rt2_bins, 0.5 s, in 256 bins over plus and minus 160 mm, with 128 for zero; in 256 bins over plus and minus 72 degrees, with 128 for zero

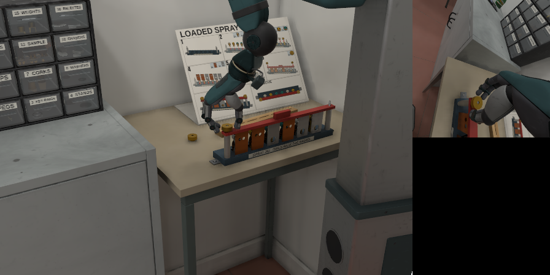R 276 240 105, 10 -22 -97, 41 90 -16, 35, tips 15 22 124, 24 71 125, 6 72 125. Base. Camera -722 516 551, 89 -20 -42, -23 -97 -2

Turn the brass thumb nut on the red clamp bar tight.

0 128 129 128 125 124 137 167 128 129 128 127 125 128 128 126 128 128 128 128
